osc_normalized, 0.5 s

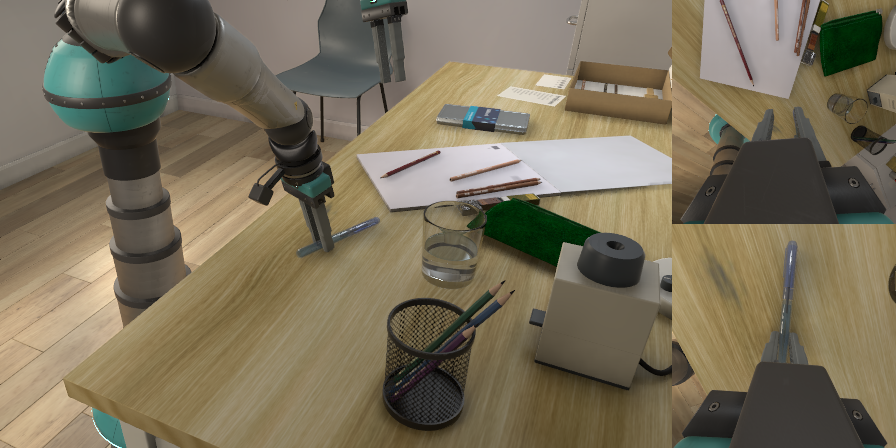R 302 -270 14, 24 11 -96, 42 -91 1, 15. L 476 -91 228, 10 -27 -96, 33 -90 29, 30. Camera 115 -1044 504, 23 84 -50, 97 -26 1

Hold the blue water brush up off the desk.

[0.033, 0.132, 0.122, 0.305, -0.197, -0.014, 1.00, 0.020, -0.010, -0.103, -0.004, -0.064, -0.014, 0.25]
